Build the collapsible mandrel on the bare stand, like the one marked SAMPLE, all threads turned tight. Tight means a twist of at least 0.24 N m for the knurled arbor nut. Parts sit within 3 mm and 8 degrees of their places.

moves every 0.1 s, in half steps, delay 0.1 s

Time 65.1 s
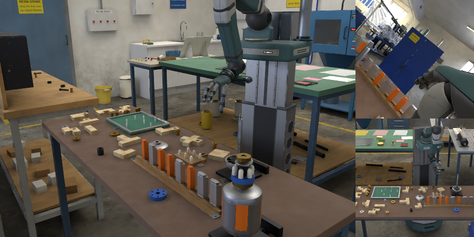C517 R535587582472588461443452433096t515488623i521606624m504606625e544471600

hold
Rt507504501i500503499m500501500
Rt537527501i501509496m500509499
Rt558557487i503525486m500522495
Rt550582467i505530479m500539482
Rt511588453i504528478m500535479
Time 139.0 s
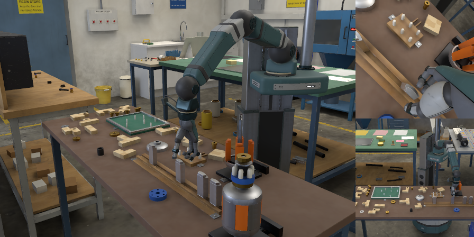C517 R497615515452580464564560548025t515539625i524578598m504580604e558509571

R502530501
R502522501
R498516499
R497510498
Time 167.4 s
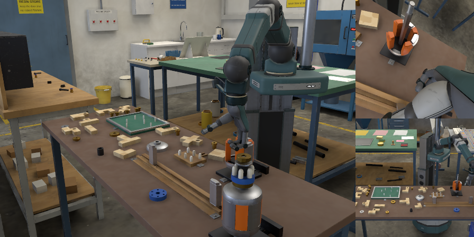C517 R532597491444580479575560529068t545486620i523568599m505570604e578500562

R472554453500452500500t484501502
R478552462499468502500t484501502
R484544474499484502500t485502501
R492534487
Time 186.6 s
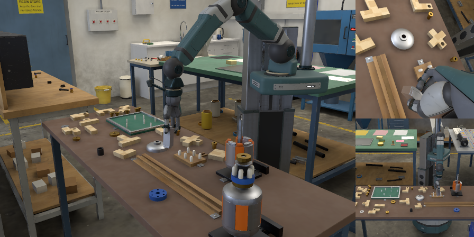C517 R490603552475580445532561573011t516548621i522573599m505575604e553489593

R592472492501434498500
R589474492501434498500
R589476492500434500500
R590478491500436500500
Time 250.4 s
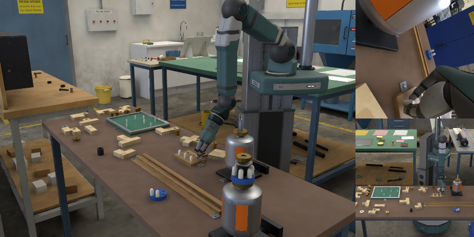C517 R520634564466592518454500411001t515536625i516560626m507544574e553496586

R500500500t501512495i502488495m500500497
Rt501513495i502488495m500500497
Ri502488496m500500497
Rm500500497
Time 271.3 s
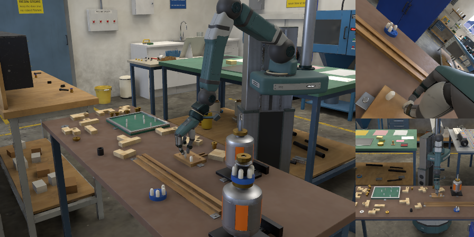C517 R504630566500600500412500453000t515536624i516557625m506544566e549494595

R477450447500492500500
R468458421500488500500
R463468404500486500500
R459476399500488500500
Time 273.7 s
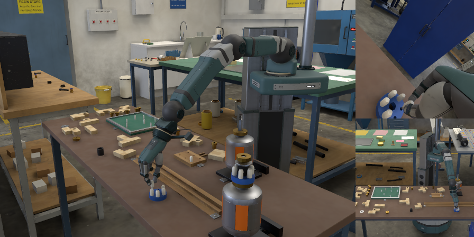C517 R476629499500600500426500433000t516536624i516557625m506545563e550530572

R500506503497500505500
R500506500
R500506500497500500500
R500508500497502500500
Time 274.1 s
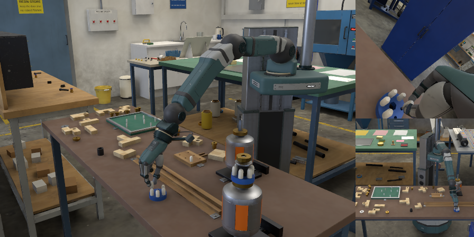C517 R476630499497600498426496433000t516536624i516557625m506545563e550529572

R502510501499500502500
R500512500
R500512500500500500500
R500512500
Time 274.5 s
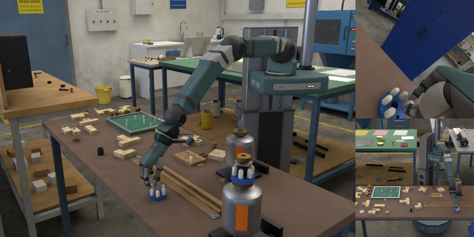C517 R476632499497600497426495433000t516536624i516557625m506545563e550531572

hold
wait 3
Rt501509497i501491497
Rt500503499i500497499
Rt500499500i500501500
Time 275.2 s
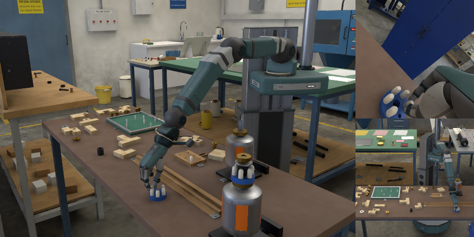C517 R476634499497600497426495433001t516536624i516557625m506545563e550532572

Rt500497500i499503500
Rt501497500i500504500
hold
Rt500499500m500500502
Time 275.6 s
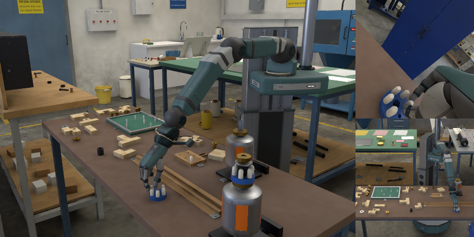C517 R476633499497600497426495433005t516532624i516561625m506545562e550532572

Rt499499500m500497504
R500498500i499501500m500500505
R500486500m500498506
R502470501t500499500m500500507
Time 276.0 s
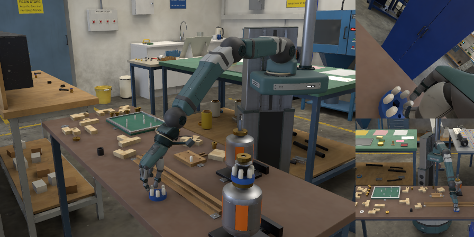C517 R476633499497600497426495433006t515531624i515563625m506544567e550532572

R508454513
R517446527502498504500m500501504
R533452553507492507500
R546462577510486510500
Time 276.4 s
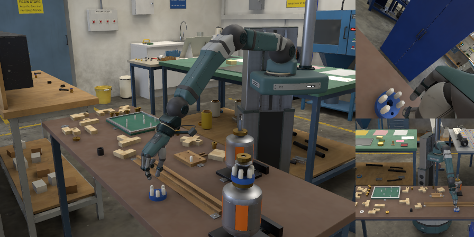C517 R479623503495600497427494432007t515531624i515563626m507543573e551521573

R554474590514480515500
R559484593516476519500
R559490596517476517500
R561494597519476518500
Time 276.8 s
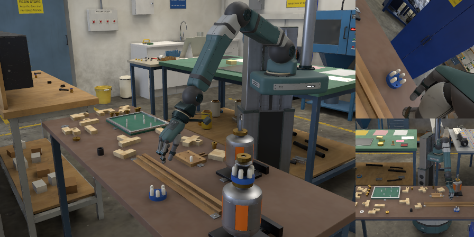C517 R490618522483598505439493421007t515531624i515563626m507543574e555501579

R561498597519476518500
R560502599519478518500
R556510597517482517500
R553518592515486513500
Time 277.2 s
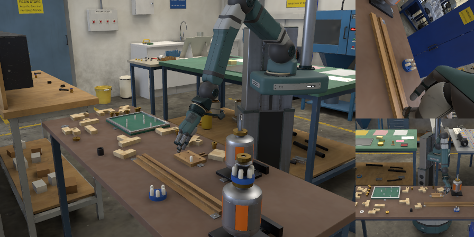C517 R502618543467594513454496412007t515531624i515563626m507543574e559489586

R543526575511492508500
R529532555507498505500
R515534530
R503530512
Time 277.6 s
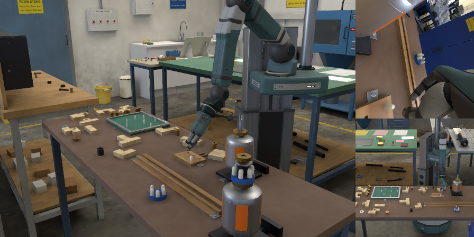C517 R511623557461591517458499409007t515531624i515563626m507543574e558488589

R500522503
R500514500
hold
hold
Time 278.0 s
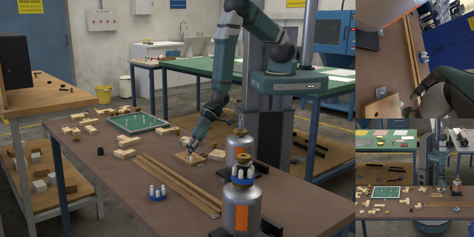C517 R511627558461591517458500409007t515531624i515563626m507543574e555492587

hold
R500512500t500497500i500503500
R500524500
R500526500i500502500
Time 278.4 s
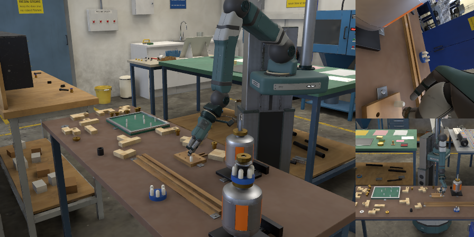C517 R511629558461591517458499409009t515529624i515564625m507544574e555493587

R500520500
R500514500
R500510500
hold
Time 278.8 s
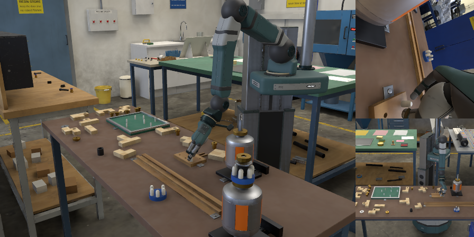C517 R511633558461591517458500409011t515528624i515565625m507544574e553497586

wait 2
Rt500505500i500495500
hold
Ri500494500
Rt500503500i501494500
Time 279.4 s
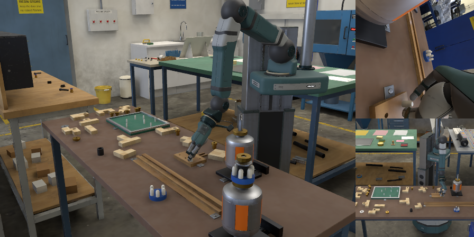C517 R511634558461591517458500409007t515531624i515562626m507544574e553498585

Rt500503500i501494500
Rt500503500i501494500
Rt500502499i500496498
Rt501507498i501492497m500500498
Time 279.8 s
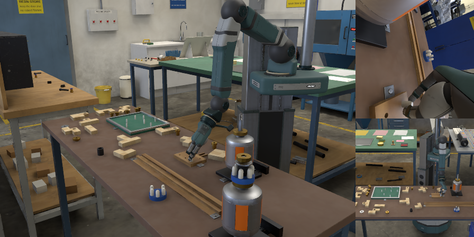C517 R511633558461591517458500409002t515533624i516557626m507544574e553497585

Rt501512496i502488495m500500497
Rt501513496m500500497
Rt501513496i502488496m500500497
Rm500500497
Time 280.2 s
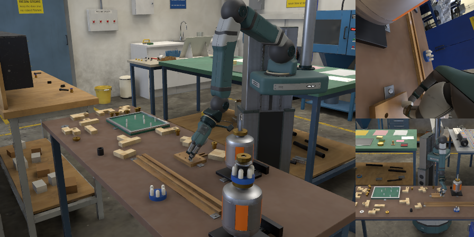C517 R511634558461591517458500409001t515534624i516556625m507544571e553498585

Rm500500497
Rm500500497
hold
R500494500t502513496i502488495m500500497
R500484500
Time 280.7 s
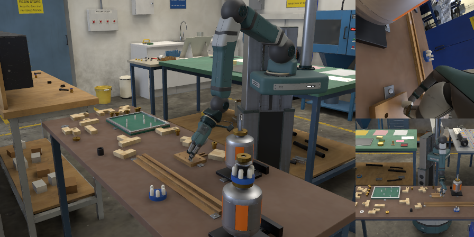C517 R511633558461591517458500409001t515534624i516556626m507544567e553498585

R497470493500498500500m500500497
R491454481
R479450460500496500500
R464454433500494500500m500501499
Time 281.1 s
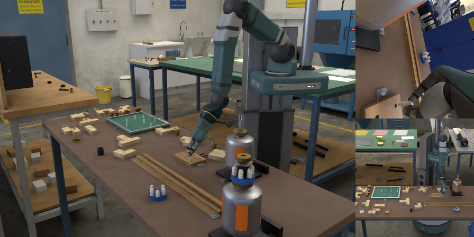C517 R510627556461591517459500409001t515534624i516555625m507544564e555493587

R456466414501492498500
R451474404500490500500
R450482401500490500500
R450486401499492502500
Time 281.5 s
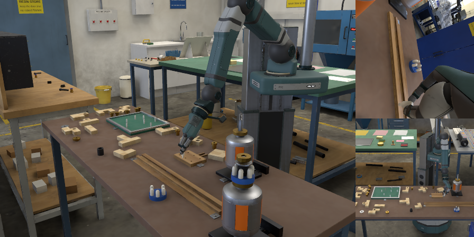C517 R501620539461591515464500407001t515534624i516555625m507545563e559491584

R449490400499494502500
R452494399499494502500
R452502402499494502500
R454510406499494502500
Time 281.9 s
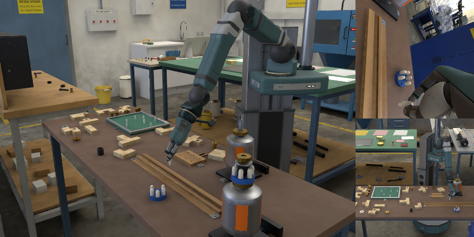C517 R490617518460591513469500405001t515534624i516555625m507545563e557500578

R461524423
R477538449499498502500
R491542474
R499536492t503513496i502489496
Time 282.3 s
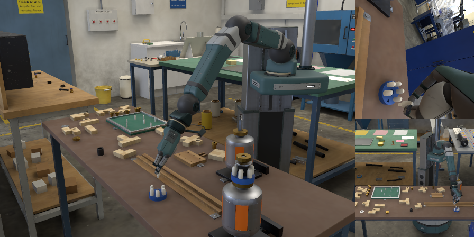C517 R481622503459591512472500404001t515534624i516555625m507545563e555515572

R501526498
R500518500500500500500
R500510500
hold
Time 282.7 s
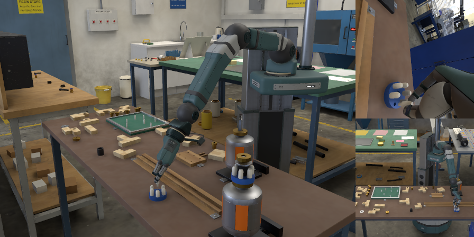C517 R481628501459591511472500404001t515534624i516555625m507545563e554520571

hold
hold
R500504500
R500508500498502499500
R500510500
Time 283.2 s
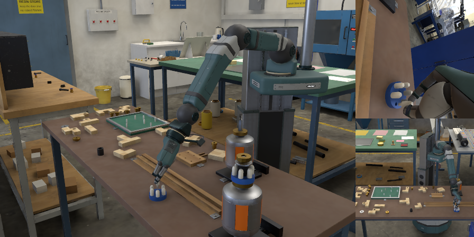C517 R481629501459591511472500404001t515534624i516555625m507545563e554521570

R498508499
R500510500
R500512500
R500514500
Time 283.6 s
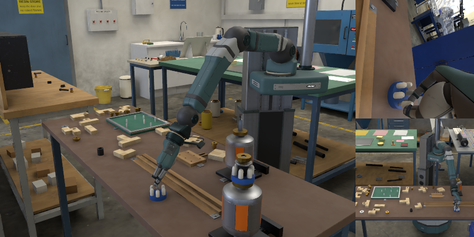C517 R481631501460591511472499404001t515534624i516555625m507545563e553523570

R500512500
hold
hold
hold
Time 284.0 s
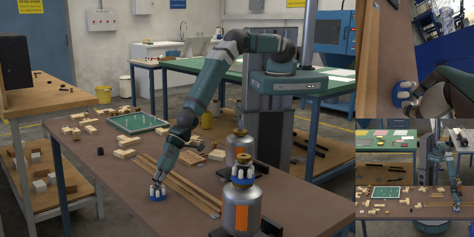C517 R481633501460591511472499404001t515534624i516555625m507545563e553525570

Rt502507498i501494498
Rt500501500i500499500
Rt500498500i500502500
Rt500496500i500504500
hold
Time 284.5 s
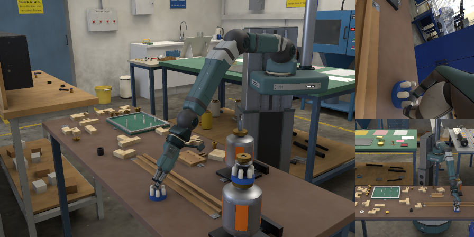C517 R481633501460591511472499404003t515533624i516557626m507545563e553525570

hold
Rt500501500i499503500m500498503
Rt500501500i499503500m500498505
R500496500m500499508
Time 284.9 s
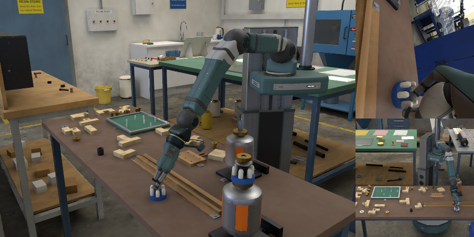C517 R481633501460591511472499404007t515530624i516561626m507544564e553525570

R500486500
R500474500m499500504
R500464500m499500502
R502464501m500500502
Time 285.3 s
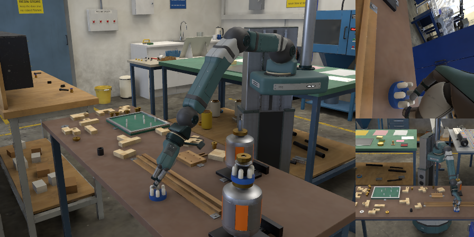C517 R481630501460591511472499404007t515531624i515563626m507543571e553522570

R500468500m500500502
R500480500m500501502
R500490500
hold
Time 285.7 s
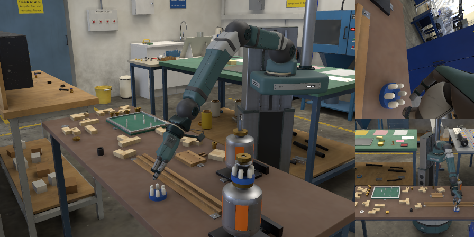C517 R481624501460591511472499404007t515531624i515563626m506543574e554517571

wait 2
Rt500498501i500502501m500500501
Rt500490502i500513502m499500511
Rt500475503i501525502m498510532
Rt500465499i503531499m498539546
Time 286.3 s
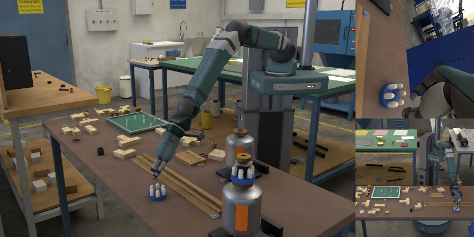C517 R481624501460591511472499404012t515528625i515567627m506543577e554517571

Rt500468496i503527497m498559537
Rt500480496i505519497m500552518
Rm501525503
Rt500496499m500510499
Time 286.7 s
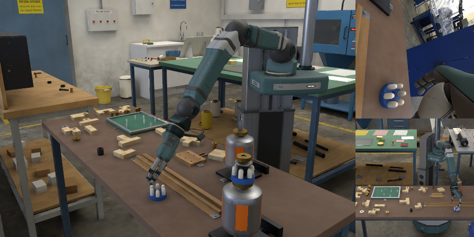C517 R481624501460591511472499404092t515492624i519602625m504596626e554517571

hold
Rm500503500
hold
R500500500498502499500t500511501i500493500m500492500
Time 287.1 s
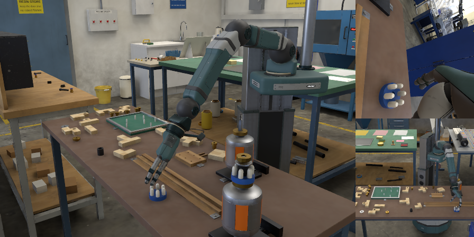C517 R481624501460591511472499404096t515488623i521604625m504606625e554517571

R499500494493510493500t500516502i500488501m500488500
R499498492490518486500t500515501i500487500m500488500
R497498493487524481500t500505500i500496500m500490500
R496498495485528480500t500503500i500496500m500495500
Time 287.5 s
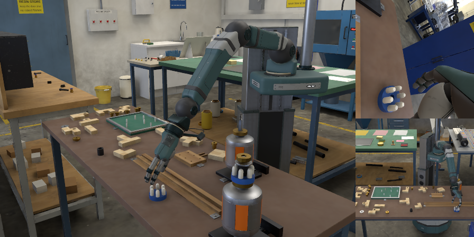C517 R481624500467594510463497407074t515503625i521591626m504594625e554518571

R496498495485528480500i500499500m500501500
R499498494484528481500t500505500i500496500m500501500
R499498494484528481500t500499500i500501500m500499500
R496498495487528481500t500503500i500498500m500497500
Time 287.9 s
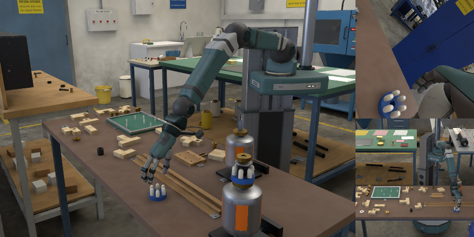C517 R481624499483598504443493418069t515506625i521589626m504592625e553519571

R496500495487528481500t500499500i500501500m500499500
R498500496486528482500t500505500i500497500m500499500
R498500499486530482500t500499500i500500499m500499500
R498502499487530481500i500500499
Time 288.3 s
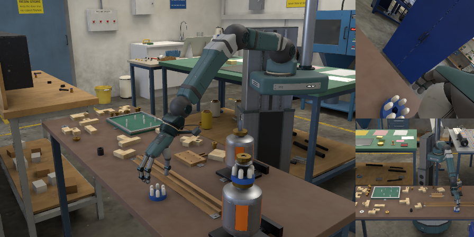C517 R481623498497600495427495432066t515507625i521588626m504590625e553521572

R498504496487528481500i500501500m500499500
R498506496487526483500
R498510499493518490500
R498514499496508495500
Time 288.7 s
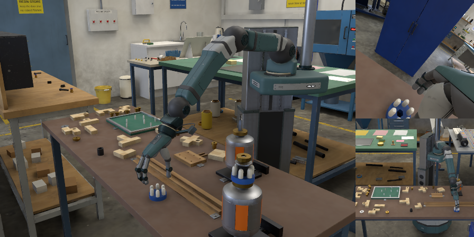C517 R481625497508599485414500449068t515505625i521589625m504589625e552522572

R500514500
R500512500
R500506500
hold
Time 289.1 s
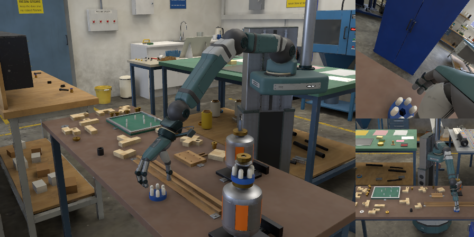C517 R481627496509598484413500450068t515505625i521589625m504589625e552525571

hold
R500514503496504499500
R500530503494508498500
R499538502
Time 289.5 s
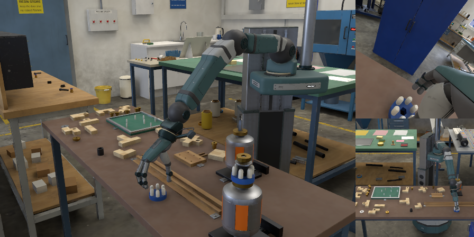C517 R481629497509598482412500452068t515505625i521589625m504589625e551526571

R498536499
R500530500
R502520501
R500514500
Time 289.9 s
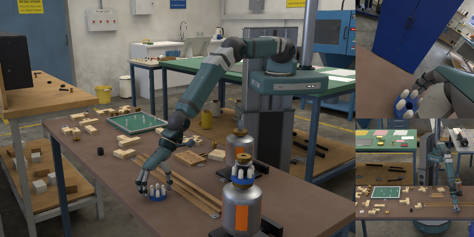C517 R481636497509598482412500453068t515505625i521589625m504589625e551532571

R500510500
hold
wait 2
Rt500503500i500495500m500495500
hold
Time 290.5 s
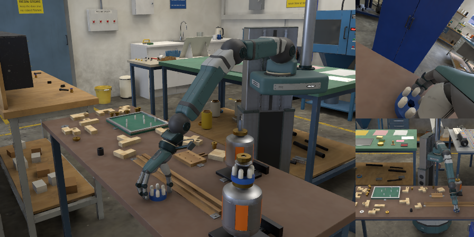C517 R481638497509598481412500453068t515505625i521589625m504589625e551534571

Rt500503500i500495500m500495500
Rt500503500i500495500m500495500
Rt500503500i500495500m500495500
Rt500503500i500495500m500495500
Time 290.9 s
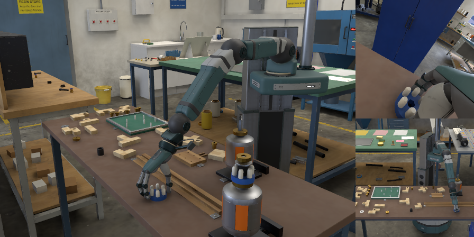C517 R481638497509598481412500453059t515508625i521583625m504583625e551534571

Rt500504500i500495500m500495500
Rt500499500i500501500m500495500
Rt500502500i500499500m500500499
Rm500501500
Rt500504500i500498500
